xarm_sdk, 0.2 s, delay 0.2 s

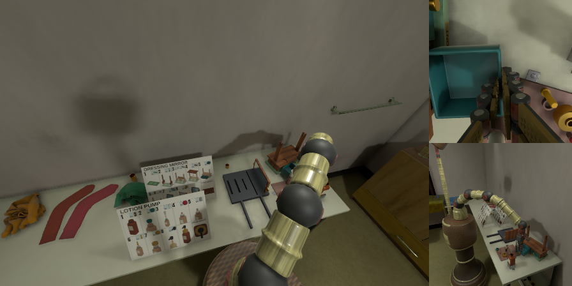R 307 -720 86, 0 0 -100, -100 -1 0, 4. Base. Head -33 43. Camera 45 135 1016, 61 -40 -69, -55 -84 0
arm.set_servo_cartesian([307.1, -720.4, 85.5, -179.9, 0.0, -89.3])
arm.set_gripper_position(24)
base.move(0.0, 0.0, 0.0)
head.move(-33.2, 42.9)

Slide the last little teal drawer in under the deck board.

arm.set_servo_cartesian([317.9, -719.1, 85.4, -179.6, -0.2, -89.8])
arm.set_gripper_position(0)
